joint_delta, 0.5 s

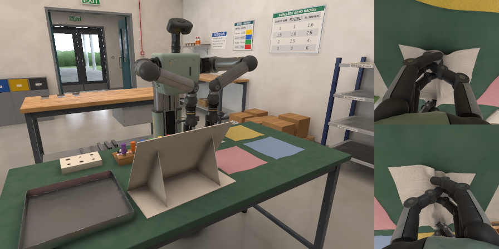R joints 93 22 -113 122 -69 -8 8, 370 -77 37, -2 1 -100, -100 1 2, 0, tips 0 3 138, 23 -3 141, 0 15 148, -23 -2 142. L joints 97 21 -119 123 -64 -7 7, 371 85 34, -1 0 -100, 100 -1 -1, 0, tips 0 -5 137, 23 2 142, 0 -13 147, -23 2 141. Torso joints 750. Base. Camera 1500 -772 537, -82 49 -30, 51 86 0

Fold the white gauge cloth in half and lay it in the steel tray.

R527506522520482531517500t500510494i500498500m500479492r500497499 L535505512521492532517500t500492497i500502499m500517493r500503499 T501 B500500500
